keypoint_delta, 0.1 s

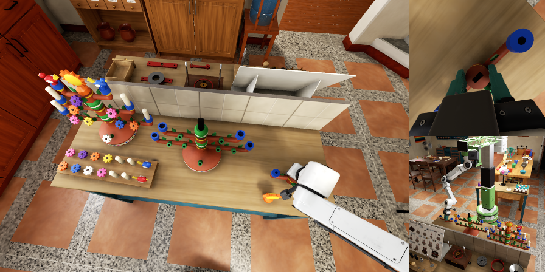R 357 670 164, 23 94 26, 74 0 -67, 42. Base. Head 20 63. Camera 720, 0 89 45, 100 0 0

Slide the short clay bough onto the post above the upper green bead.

R497472501509501493492501508
